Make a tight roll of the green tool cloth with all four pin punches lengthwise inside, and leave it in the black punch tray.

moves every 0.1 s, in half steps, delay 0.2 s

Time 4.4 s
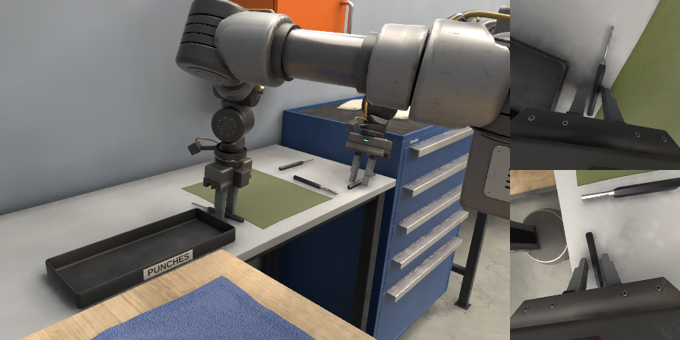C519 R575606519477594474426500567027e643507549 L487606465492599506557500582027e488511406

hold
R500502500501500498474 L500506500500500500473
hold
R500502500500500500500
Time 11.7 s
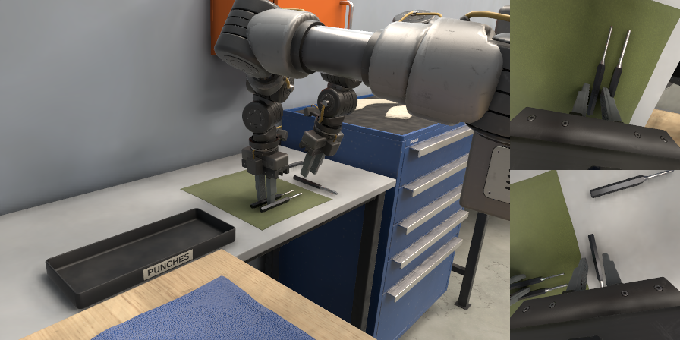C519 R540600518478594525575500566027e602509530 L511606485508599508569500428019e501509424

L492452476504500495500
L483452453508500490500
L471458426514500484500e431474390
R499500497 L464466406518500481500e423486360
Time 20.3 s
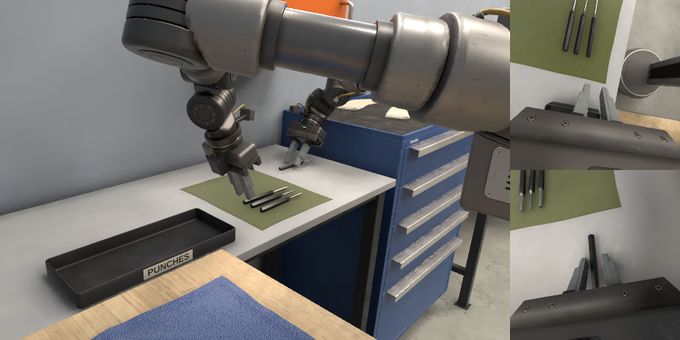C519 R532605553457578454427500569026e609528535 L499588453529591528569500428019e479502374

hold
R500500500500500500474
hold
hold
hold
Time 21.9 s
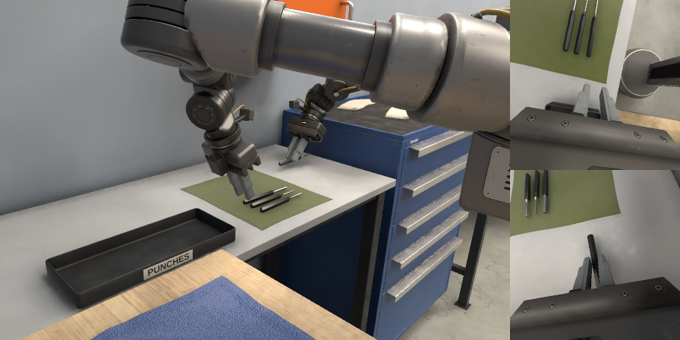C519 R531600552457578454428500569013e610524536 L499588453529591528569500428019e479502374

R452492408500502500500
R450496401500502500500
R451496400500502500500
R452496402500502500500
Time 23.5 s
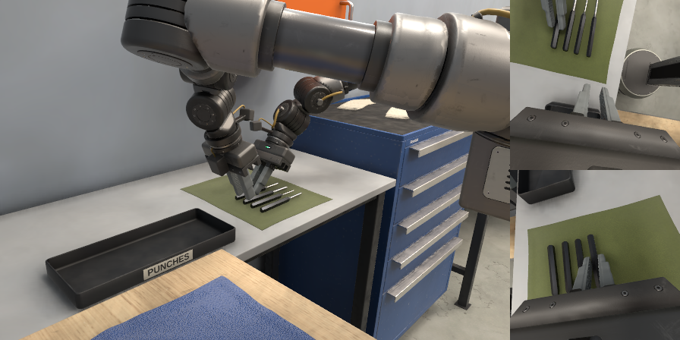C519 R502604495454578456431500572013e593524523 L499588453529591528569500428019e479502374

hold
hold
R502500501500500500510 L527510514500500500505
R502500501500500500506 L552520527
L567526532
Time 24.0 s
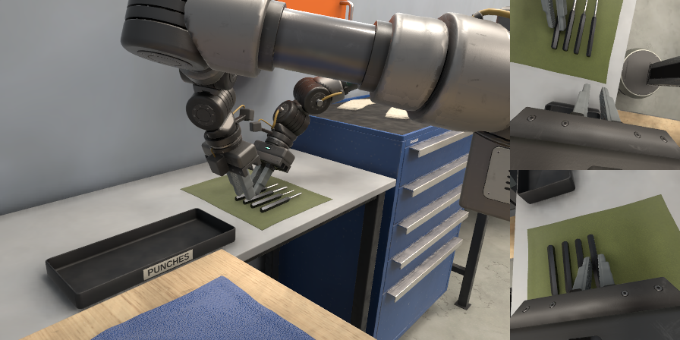C519 R502604495455578456431500572013e593524522 L499588453529591528569500428019e479502374

R501498503 L563526531
R500484500 L550520526
R503468499 L536514517
R514458497 L520508509
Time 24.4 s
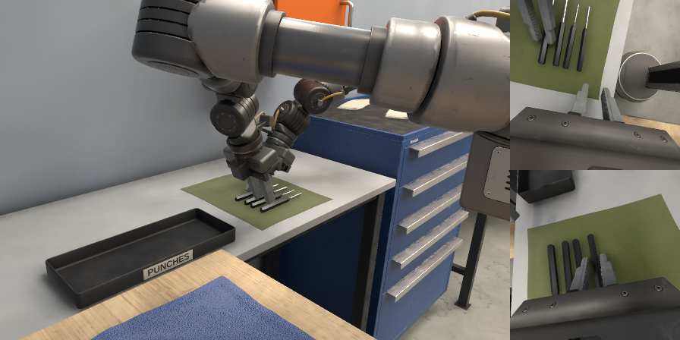C519 R502604495455578456431500572019e593524522 L511593459529591528569500428024e479506382

R534460493503500497500 L509502503
R565472491505500493500
R589486487507500492500
R603496486507500492500
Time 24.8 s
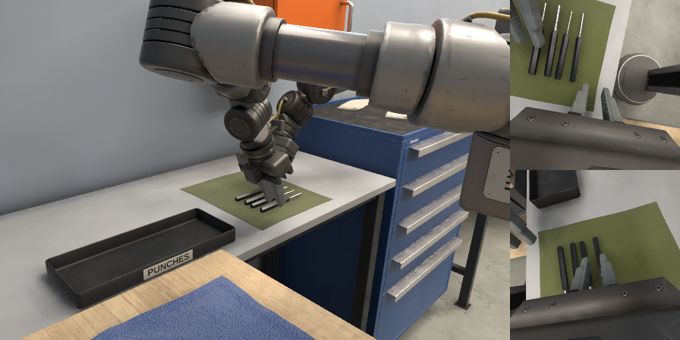C519 R505597494455578457431500572019e597518526 L516595461529591528569500428024e480508386

R603498484507498492500
R603498484507498492500
R602498483507500492500
R581498489505500493500
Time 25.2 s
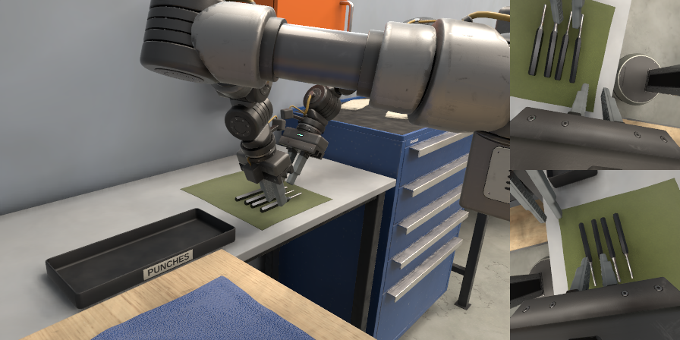C519 R525595491459583462431500573019e608512535 L516595461529591528569500428024e480508386

R558498491503500492500
R531500496
R511500498
R503502499
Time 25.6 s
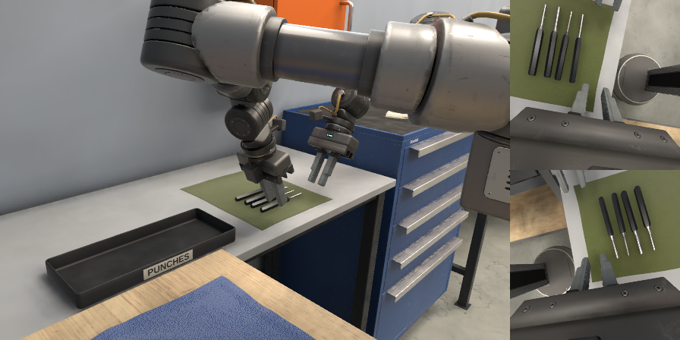C519 R542595489463586465431500573019e617508540 L516595461529591528569500428024e480508386

hold
hold
hold
R504500499502500501500 L503500499 B501500500
R508500496 L508500496 B503500502
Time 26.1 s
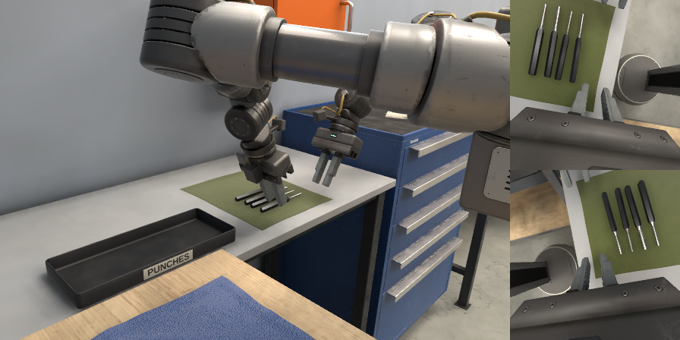C519 R544595488464586465431501573019e618508540 L516595461529591528569500428024e480508386

R513500494 L513500494 B506500504
R517500489 L516502491500502500500 B509500506
R521500488 L519502490e499494497 B512500508
R523500489498502499500 L520500490 B513500509
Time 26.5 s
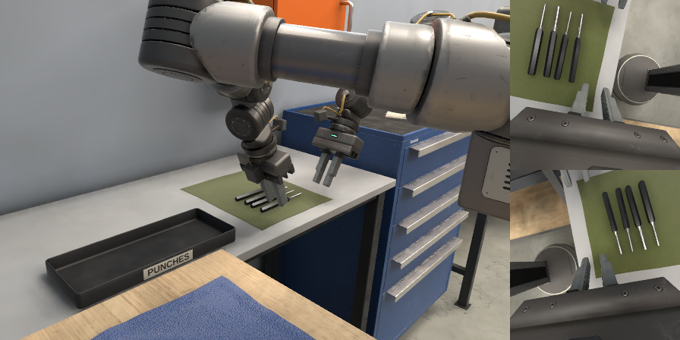C519 R544595488464587465431500572019e617508541 L516595461529591529569500428024e479508386

R527500490 L524498492500502500500 B513500509
R529500489500504500500 L528500493 B513500508
R526498492 L525500496500504500500 B511500507
R520500497 L519500500 B508500505
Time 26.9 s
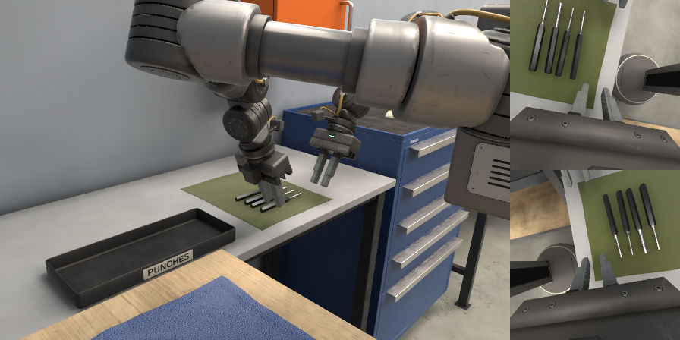C519 R542595488465586464430501571019e612508546 L515595460529591529570500429024e476507386

R515500499500502500500 L514500503 B505500503
R512500502 L509498503500502500500
R509498503500502500500 L505498504
Re504492501 L503498503500502500500
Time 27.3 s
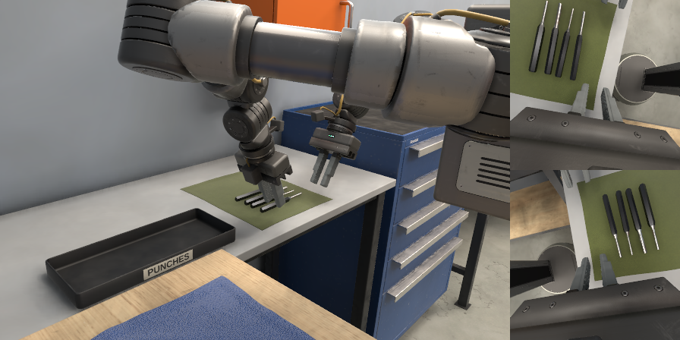C519 R542595488464586465430500572019e609508550 L515595461529591529570500429024e473508387

R501500503 L501500503
hold
R500500500
hold
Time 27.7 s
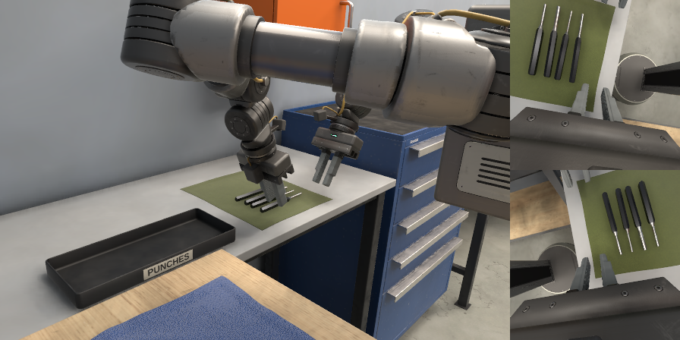C519 R544595489464586465431500572019e610507550 L516595461529591528569500428024e474508388

hold
hold
hold
R496522494500500500505 L495522496
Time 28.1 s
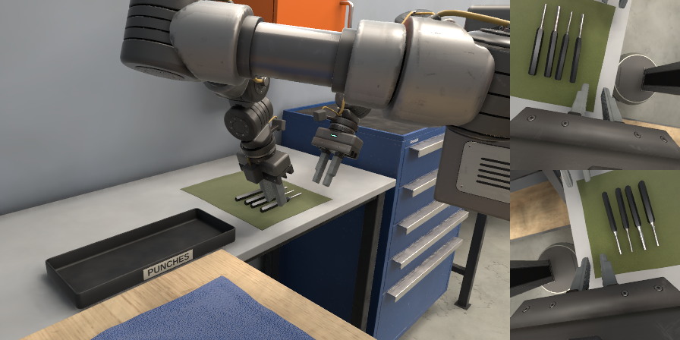C519 R544595489464586465431500572019e610507550 L516595461529591528569500428024e474508389

R493544491500502500500 L490544492500502500500
R494548492 L490548492
R498538495 L495538496
R501528498 L499528497
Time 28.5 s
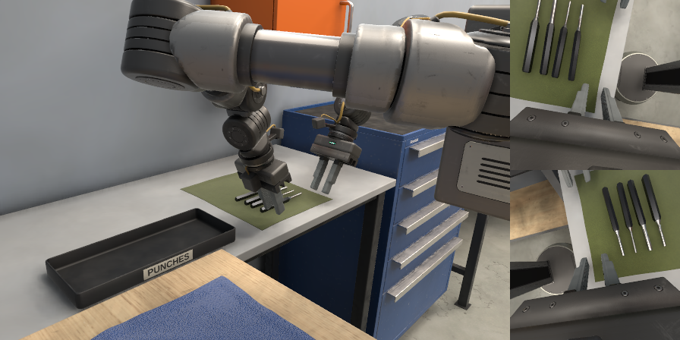C519 R543600487464586465431500573024e609511550 L515601461530591528569500427024e473511388

R502518501 L501518498
R500508500
R500504500 L500504500500500500497
L500504500500500500496
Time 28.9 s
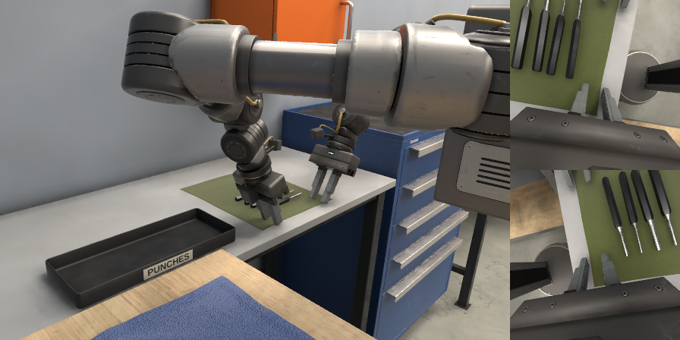C519 R543605487463586465431500573024e608516549 L514606460530591528569500427024e473515388

hold
L501504498498500499503
hold
hold
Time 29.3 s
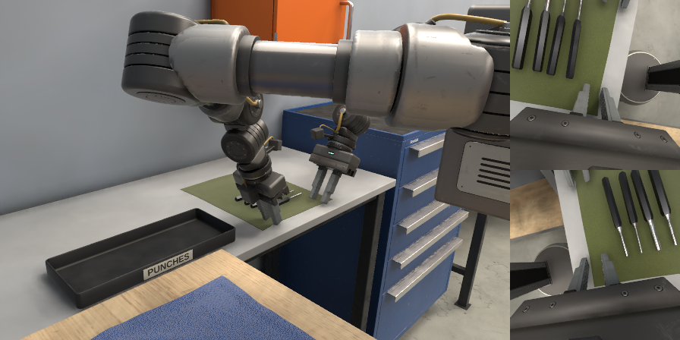C519 R543605487463586465431500573024e608516549 L514606460529591529569501427021e473516388

hold
R496504505501500498476 L496504505500500500476
R493504508 L492504510
R490504511 L490504511
R490504511 L490504509498500499500
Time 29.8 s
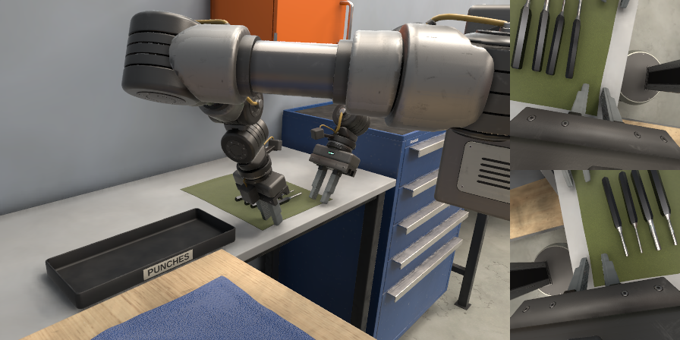C519 R542605487463586466431500573024e607516549 L514606460529591528569501427023e473516388

L494504504
hold
hold
hold
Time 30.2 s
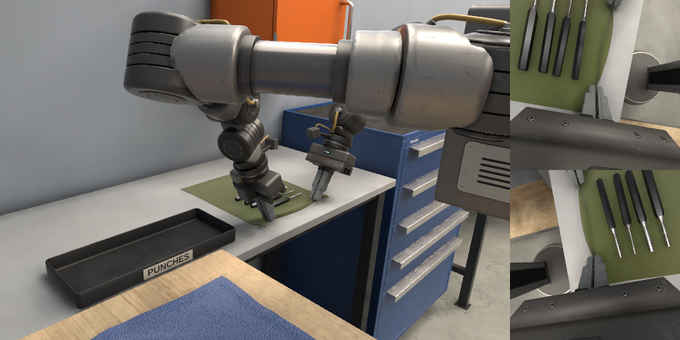C519 R541605489464587466431500573002e607516549 L512606462530591528569500427002e473516389

R513498488 L511498487
R527492473 L525492473e495490483
R538490460 L538490460e498490482
R544490454 L545492452e497494480
R547494451 L547494451
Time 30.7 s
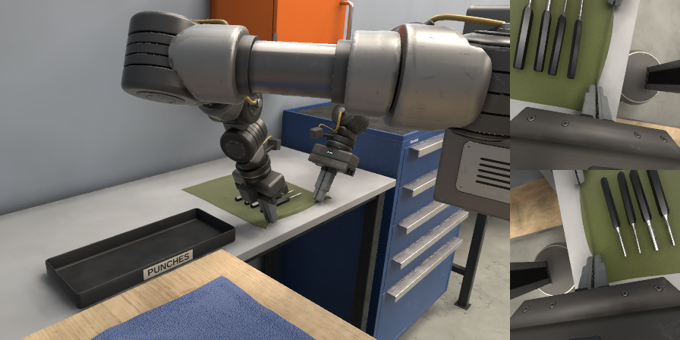C519 R543605487464587466431500573002e607515549 L514605460529591528569500427002e473515388

R543494456e489494494 L541494455
R528488470 L528486470
R511478487 L513478488
R490476509 L492476510
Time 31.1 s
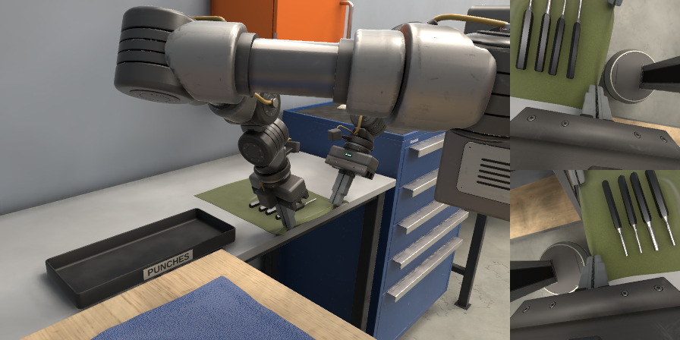C519 R552603477464587466431500573002e606515549 L523604450529591528569500427002e472514384

R476480525497500501500 L476480525
R468490535497500503500 L468490535
R465496538496500505500 L465496538
R465500538495500507500 L465500538
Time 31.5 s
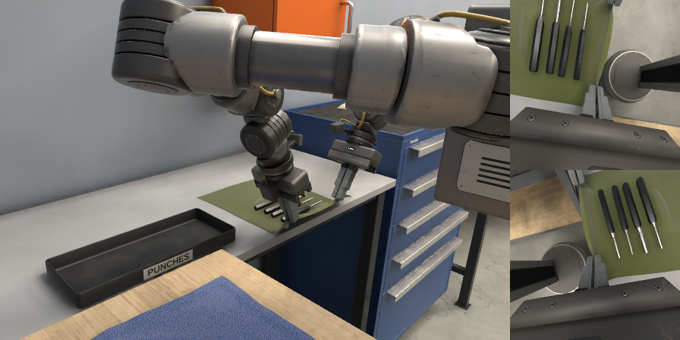C519 R551599478464586465431500573002e607511549 L523599451530591528569500427002e472511383

R465502538494500506500 L463502538
R463502538494502506500 L463502538
R463502538494502506500e511506506 L466502537e505494521
R465502538495500507500e508504503 L466504537
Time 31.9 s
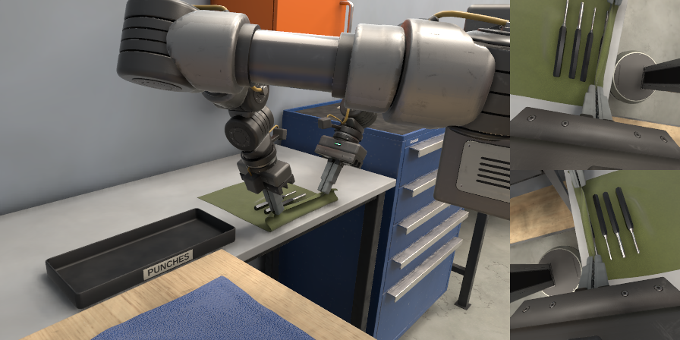C519 R544599486460584462431500573002e612513551 L515599459530591528569500427002e473511387

R465502538495500507500 L463502538
R466502535496500505500 L466502537
R469504533496500505500 L469504533
R470506530 L472508530
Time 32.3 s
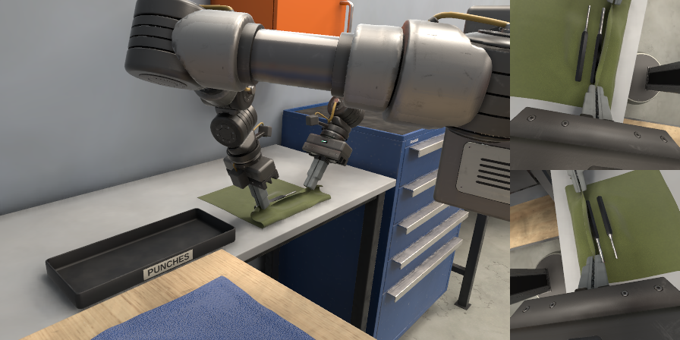C519 R536599494457580459432500573002e614515552 L508600467530591528568500427002e474511392

R473508527 L473508527
R479506522 L479506522
R486504516 L485504514
R493502508 L493504508
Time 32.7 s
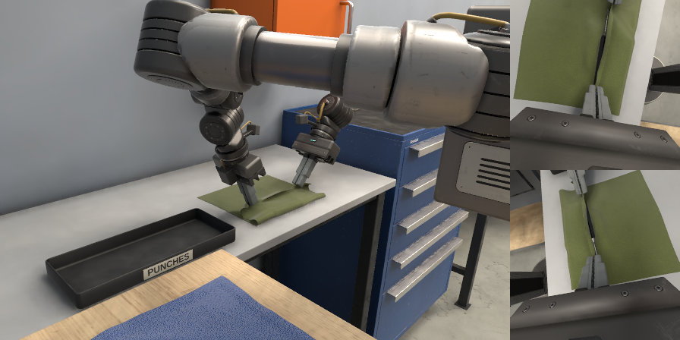C519 R530600500455579458431500573002e613517552 L502601473530591528569500427002e476512397

hold
L500500500
hold
hold
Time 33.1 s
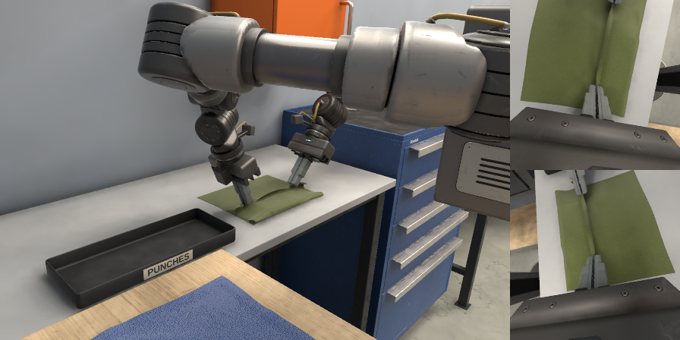C519 R528601502455579458431500573002e612518552 L500602475530591528569500427002e476513399

hold
R500500500500500500522 L500498500500500500522
hold
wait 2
R499500502 L499502502
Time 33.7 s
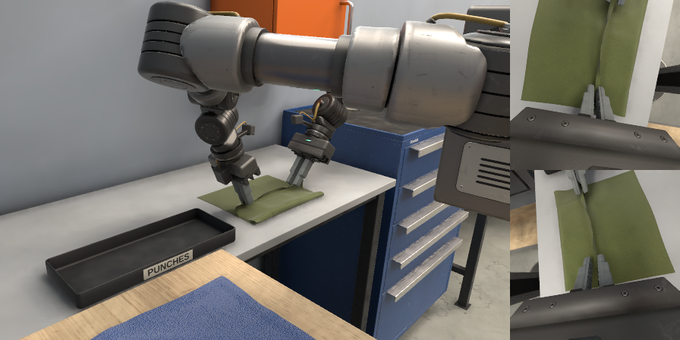C519 R528601502455579458432500573019e612518552 L500601475530591528569500427013e476512398

R493502508 L492502510
R483504517 L482504519
R471504528497500501500 L473502528
R464498536494500504500 L466498537499500502500
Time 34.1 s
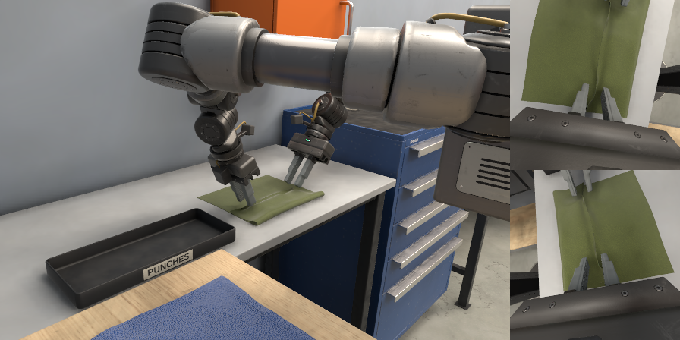C519 R528601503455579458431500573024e612518551 L499602476530591528569500427024e476513399

R455486543487500512500 L460486547497500503500
R448472551482500521500 L454476556496500505500e532476565
R443472558484500520500 L450476563
R443480558489500513500 L450482563
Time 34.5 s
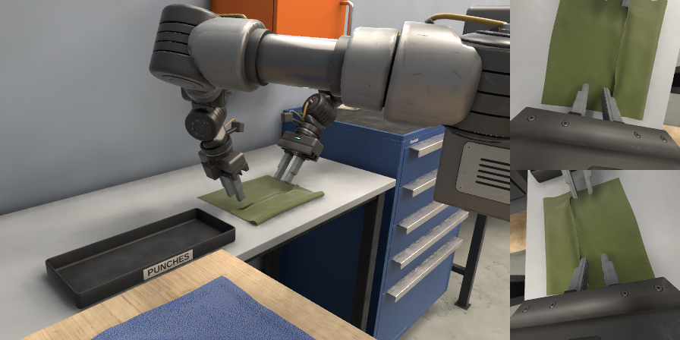C519 R520600510452575454431501573024e610520551 L492601483529592527569500427024e480513407

R450490544 L456490550499500502500
R461494531 L466494537
R479496516 L482496519
R493498508 L493498508
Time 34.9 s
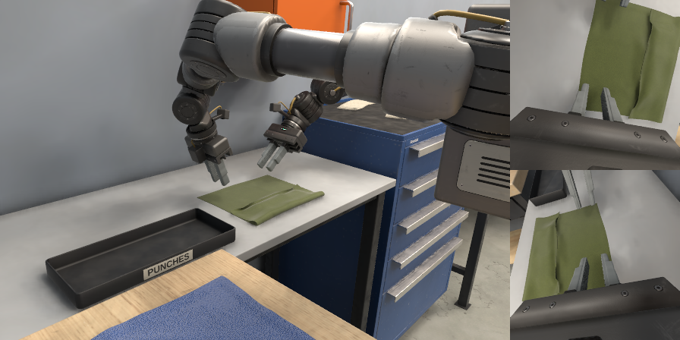C519 R509596521446566448431501572024e607524549 L482597496528593526568500427024e488511421

L499500502
hold
R498500499
hold
